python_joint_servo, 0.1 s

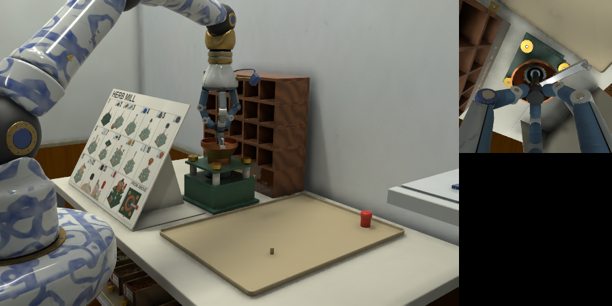R joints -22 40 -2 64 1 75 -162, 589 205 1021, 0 -1 -100, -100 -5 0, 22, tips 0 -19 144, 17 10 145, -16 9 145. Torso joints 526. Base. Camera -52 -717 1219, 57 79 -23, 81 -59 1
arm.servo_j([-0.391, 0.704, -0.034, 1.123, 0.016, 1.317, -2.833])
arm.gripper.move(0.022)
arm.move_thumb(0.000, -0.019, 0.144)
arm.move_index(0.017, 0.010, 0.145)
arm.move_middle(-0.016, 0.009, 0.145)
torso.move(0.526)
base.move(0.000, 0.000, 0.000)

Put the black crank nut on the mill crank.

arm.servo_j([-0.403, 0.706, -0.056, 1.121, 0.031, 1.318, -2.724])
arm.gripper.move(0.021)
arm.move_thumb(0.000, 0.010, 0.126)
arm.move_index(-0.019, -0.011, 0.116)
arm.move_middle(0.019, -0.012, 0.115)
